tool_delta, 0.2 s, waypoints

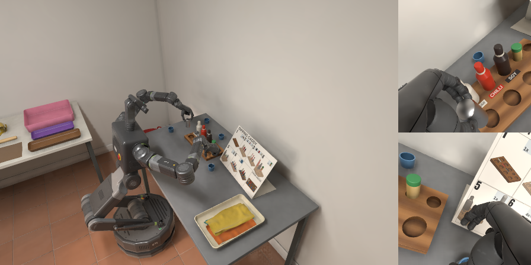R 56 1181 1385, -8 98 20, 93 0 37, 63, tips 15 8 124, 24 86 125, 6 86 125, -10 40 66, -21 39 60. L -117 1097 1711, 5 98 -17, -97 0 -26, 28, tips 16 -24 124, 24 -67 125, 7 -67 125, -10 -43 56, -22 -42 51. Base. Camera 1281, -1 58 81, 100 2 0

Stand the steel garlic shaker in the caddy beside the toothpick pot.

R470488508501485491504t500498500i500501500m500501500r500500500l500500500 L544488510501500494486t501480494i498511497m499509497r500501500l501500500 B500501501
